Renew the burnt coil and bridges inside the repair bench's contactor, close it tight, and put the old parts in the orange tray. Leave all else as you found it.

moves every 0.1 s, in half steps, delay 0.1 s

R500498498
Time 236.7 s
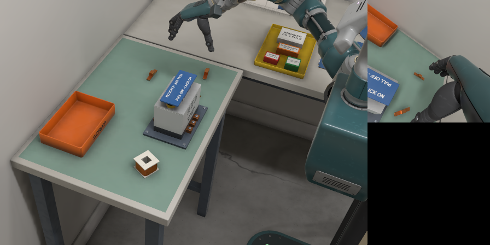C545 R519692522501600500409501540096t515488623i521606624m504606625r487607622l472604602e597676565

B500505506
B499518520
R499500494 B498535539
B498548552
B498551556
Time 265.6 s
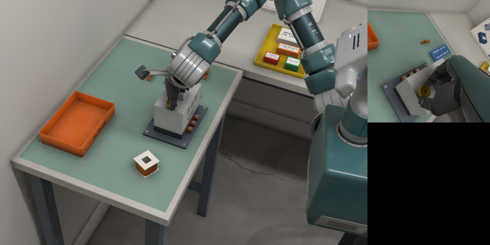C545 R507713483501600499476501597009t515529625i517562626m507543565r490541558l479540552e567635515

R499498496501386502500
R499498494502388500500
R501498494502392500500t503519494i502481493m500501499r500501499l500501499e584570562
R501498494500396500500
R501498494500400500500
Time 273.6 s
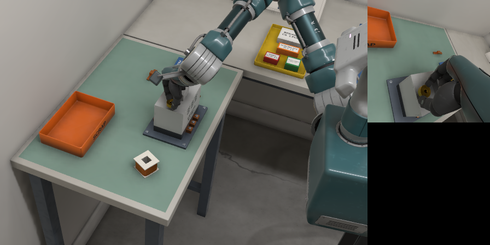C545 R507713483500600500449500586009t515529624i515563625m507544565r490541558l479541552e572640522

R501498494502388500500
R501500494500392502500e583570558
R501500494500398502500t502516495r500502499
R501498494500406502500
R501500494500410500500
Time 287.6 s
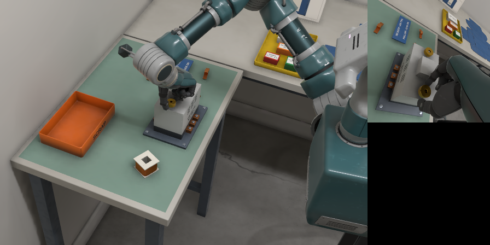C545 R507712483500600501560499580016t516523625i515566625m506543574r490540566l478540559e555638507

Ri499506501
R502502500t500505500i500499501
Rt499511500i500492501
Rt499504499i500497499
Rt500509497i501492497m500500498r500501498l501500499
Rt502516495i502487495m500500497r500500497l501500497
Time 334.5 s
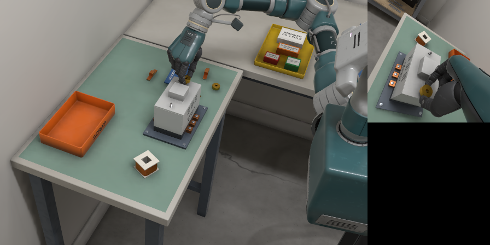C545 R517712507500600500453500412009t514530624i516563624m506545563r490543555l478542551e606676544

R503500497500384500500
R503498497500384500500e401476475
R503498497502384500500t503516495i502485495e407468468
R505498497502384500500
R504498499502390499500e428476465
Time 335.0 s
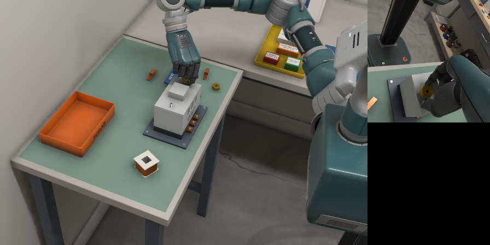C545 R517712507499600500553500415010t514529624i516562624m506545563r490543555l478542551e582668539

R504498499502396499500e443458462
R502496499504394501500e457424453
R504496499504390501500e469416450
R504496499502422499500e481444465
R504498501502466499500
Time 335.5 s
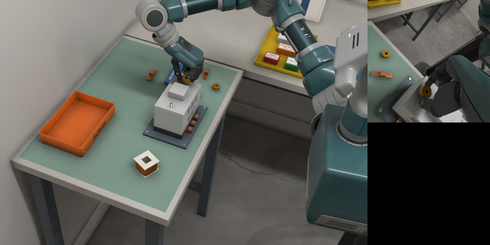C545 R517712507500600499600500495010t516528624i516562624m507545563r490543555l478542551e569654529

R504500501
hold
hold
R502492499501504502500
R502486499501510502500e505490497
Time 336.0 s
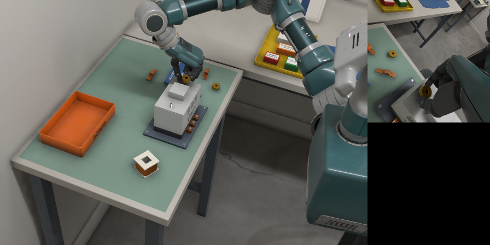C545 R517712507501600499600499502010t516528624i516562624m507545563r490543555l478542551e568652527

R504480499501528502500e509488498
R502478499502548500500e512494503
R506476508500556500500e520500511
R512474517500554500500
R530486538500562500500e553526539
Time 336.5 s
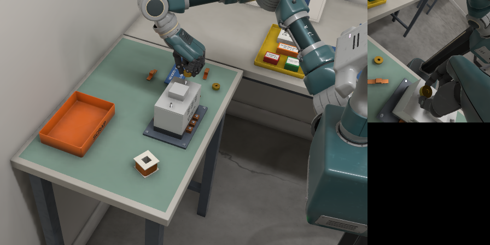C545 R518707509500600500595500469010t515528624i516562624m507545563r490543555l478542551e570650527

R546508558500574500500e577554559
R555528572500582502500e596572563
R557538575500586500500e604580555
R555542572500588500500e607582543
R554548570500588500500e610584531
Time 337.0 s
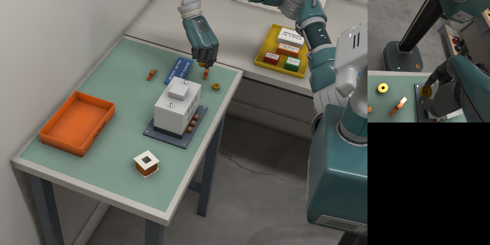C545 R530711525500600500552500414010t515528624i516562624m507545563r490543555l478542551e592663540

R552552567500588500500e610588519
R552554567500590500500
R549558565500590500500
R547562562500588500500
R540564550500580500500e585574479
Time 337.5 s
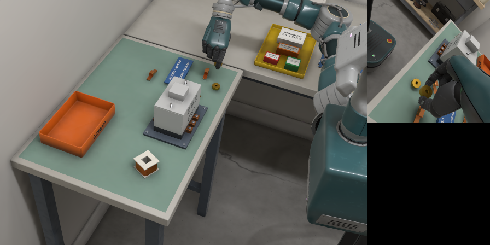C545 R544726544500600500473500404010t515528624i516562624m507545563r490543555l478542551e620685544

R530560540500570500500
R516550520502546500500
R508538508502522500500
R502520499502508500500
hold
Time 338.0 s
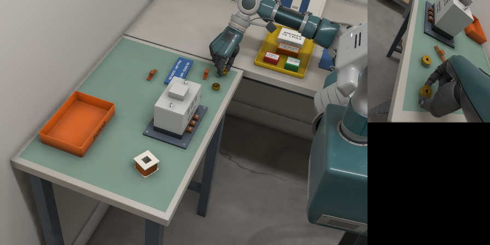C545 R549740551500600500434500425010t515528624i516562624m507545563r490543555l478542551e636698539

hold
Rt501515496i502488497
R500500498t501506499i501495499
Rt500499500i500500499
Rt500498500i500500499
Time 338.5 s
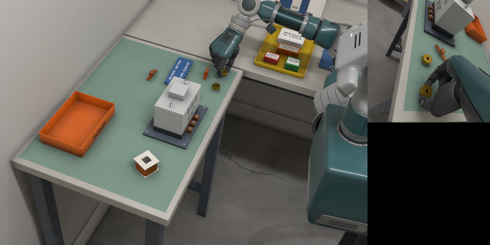C545 R549740551500600500434500425011t516528624i516563625m507545563r490543555l478542551e636699539

Rt500498500i500501500
Rt500498500i500502500
Rt500495500i500504500m500500501
Rt500488500i500511501m500499505r500499502l500499501
Rt500481500i500516501m500499506r500498506l501498505
Rt500481500i500514501m500500506r500498504l501498507
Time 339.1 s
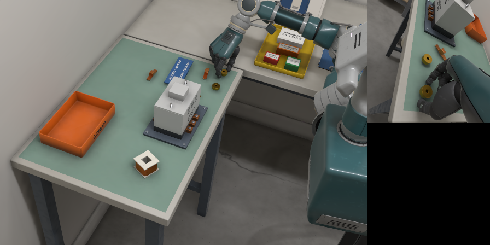C545 R549740551500600500434500425023t515519624i516571625m507544566r490543557l478542551e636699539

Rt499493500i499512500m500500506r500498507
Rt499501500i499508500m500500505l500500503
Rt500504500i500506500r500499505l500500502
Ri500503500m500500502r500500502
R501496496
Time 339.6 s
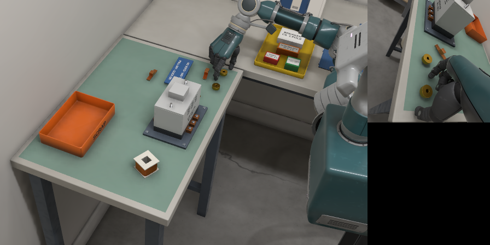C545 R549740551500600500434500425040t515509624i515586625m506544573r490540565l478540559e636699539

R499476494500504500500l500499501
R496452491500512500500i500498500
R484432472500526500500i500497500
R469424448500540500500i500497500
R457426429500548500500i500498500e496502501
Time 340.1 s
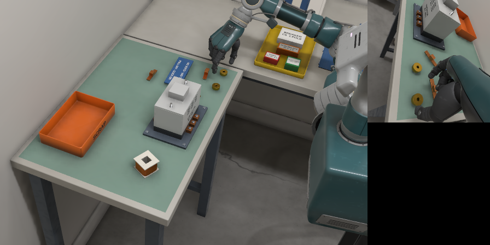C545 R547730547500600500424500435039t515510624i515585625m506543574r490540566l478539560e637699538

R451434421500550500500e487498505
R448442416500552500500
R446448414498552501500
R445454411498550501500
R443456409498550501500
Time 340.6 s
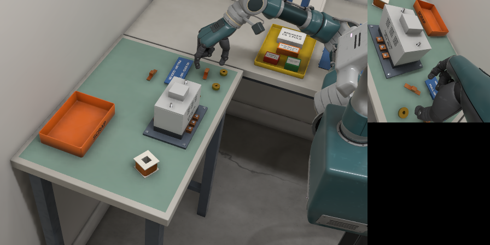C545 R533714527500600500403500475039t515510624i515584625m506543574r490540566l478539560e633695540

R442462406500552500500
R442466406500552500500
R443474409498550501500
R446484414498548501500e397418493
R458502431500540502500e413432486
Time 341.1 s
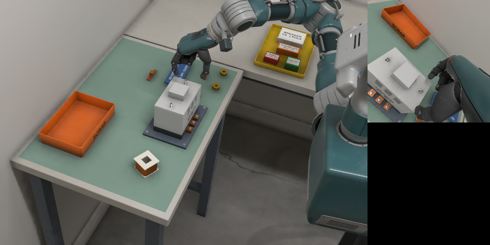C545 R517706503501600500402501520039t515510624i515584625m506543574r490540566l478539560e611677544

R472518452500528502500e442456487
R487534476498516501500e469490493
R497538493
R502528499
R502512499500500500500
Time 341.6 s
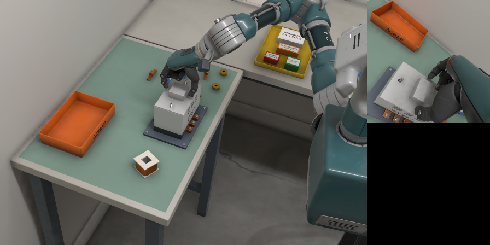C545 R512713495500600500407500537039t515510624i515584625m506543574r490540566l478539560e597668542

hold
hold
Rt500501500i500498500
Rt500507500i500492500
R501500496t500512500i500488500
Rt500511500i500488500
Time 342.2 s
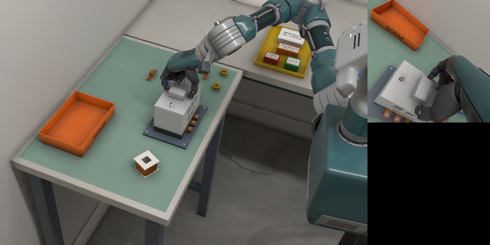C545 R512713495500600500407500537035t515512624i515581625m506543574r490540566l478539560e597668542

Rt500510500i500489500
Rt501504500i501494499m500500499l501500499
Rt502515497i503484496m500500497r500500497l501500497
Rt503525493i504475492
Rt502525493i503475492m500500497r500500497l501500497
Rt502528492i503472491m500500497r500500497l501501497
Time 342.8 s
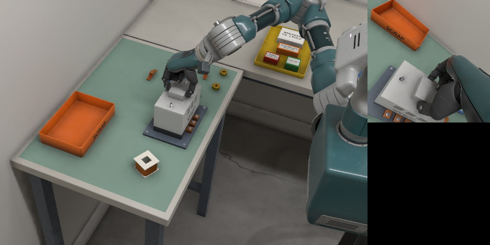C545 R511713495500600500407500537024t515519624i516572625m507543572r490540563l479539557e597668542

Rm500500497
Rm500500497r500500497l500500498
Rm500500497r500500497l500500498
hold
Rm500500497r499501498l500501498
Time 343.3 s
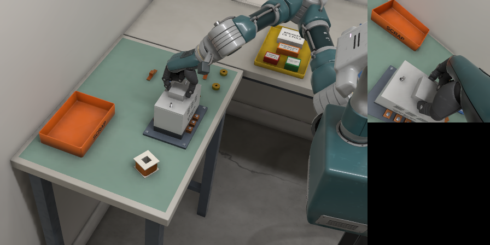C545 R511714495500600500407500537023t515519624i515572625m507544567r491540559l479540554e597668542

R502496499
R502492499
R502474499m500501498r500501499l500501499
R501452496
R501434496
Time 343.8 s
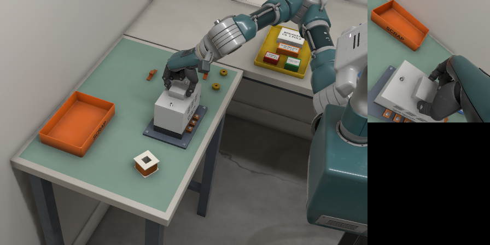C545 R512712495500600500407500537023t515519624i515572625m507544564r490541557l479541552e597668542

R501428496r500502499
R502426499
R502428499e500472492
R500430498e500472492
R499436498e498474491
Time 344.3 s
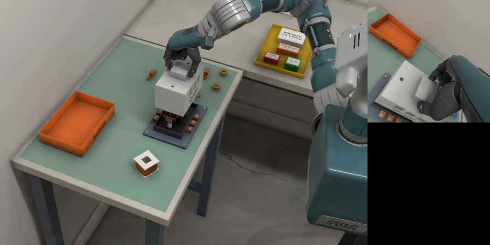C545 R512694495500600500407500537024t515519624i514572625m507545563r490543556l478541551e596662540

R481454510
R460476524
R435500540
R419520549
R414534554
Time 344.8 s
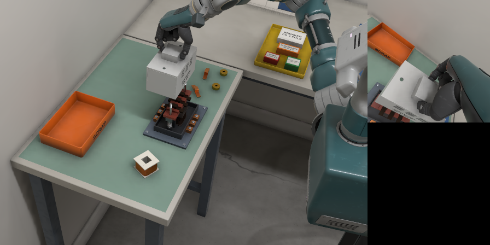C545 R503685500500600500407500537024t515519624i514572625m507545563r490543556l478541551e592658538

R414540554e461506491
R414544552e459506491
R417546551e455512490
R417552551e450514486
R418556551
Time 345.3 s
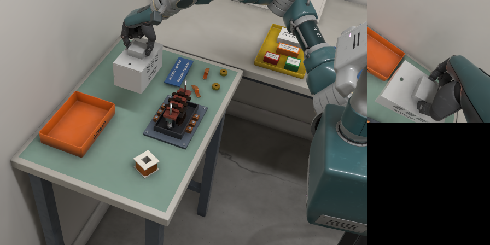C545 R480696515501600499407501537024t515519624i514572625m507545563r490543556l478541551e580660536

R421558549
R424562546
R436564539
R451562528
R472550516
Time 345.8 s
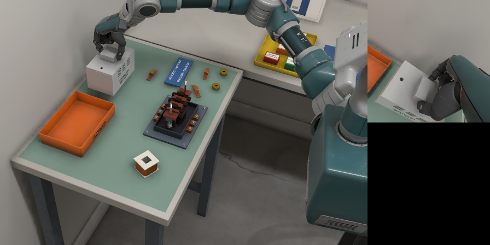C545 R460712528501600499407501537024t515519624i514572625m507545563r490543556l478541551e566666531

R491536504e486514497
R500518498e496504499
R503506497
hold
hold
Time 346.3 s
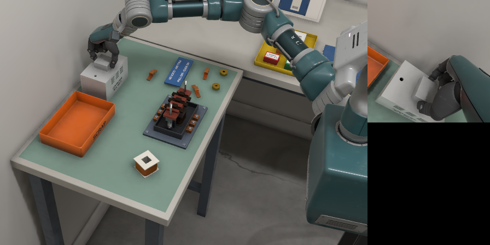C545 R456721530500600500407500537024t515519624i514572625m507545563r490543556l478541551e563669530

Rt502524494i504477493
Rt500510498i501490498
Rt500499500i499500500
Rt500499500i499501500
Rt500499500i500502500
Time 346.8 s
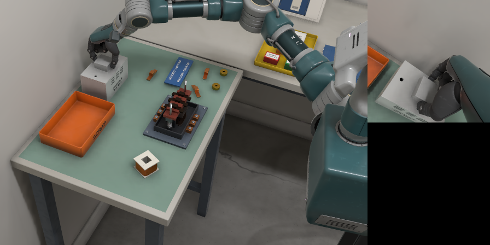C545 R456721530500600500407500537026t515518624i514573625m507545563r490543556l478541551e563669530

Rt500499500
Rt500496500i500504500m500500501
Rt500491500i500509500m500499505r500499502l501498503
Rt501489500i501512500m500500506r500498506l500498505
Rm500500506r500499504l500499504
Rt500496500m500500506r500499502l500500502
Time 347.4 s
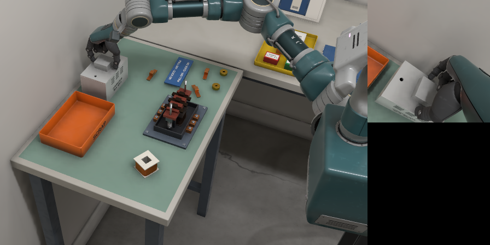C545 R456721530500600500407500537042t515507624i515585625m507544568r490541560l478539555e563669530

Ri500502500m500499505r500498503l500500502
Rr500498504
Rr500499503
Rr500500502l501500502
R503480497
